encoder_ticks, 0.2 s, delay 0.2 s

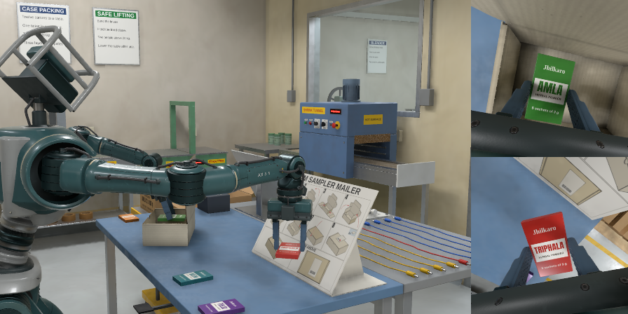R joints 85 44 -81 55 84 -93 -38, 585 -393 928, 0 0 -100, 75 -66 0, 57. L joints 98 62 -113 102 87 -56 12, 504 296 873, 27 -15 -95, -48 -88 0, 57. Torso joints 363. Base. Camera -130 -1492 1327, 45 88 -13, 89 -45 -1
3021,2544,1128,2670,3000,986,1612,57,3166,2751,763,3206,3039,1408,2181,57,363,0,0,2048

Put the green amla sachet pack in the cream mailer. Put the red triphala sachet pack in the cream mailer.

3021,2545,1128,2671,3000,985,1612,54,3098,2730,747,3177,2997,1476,2193,74,362,0,0,2048
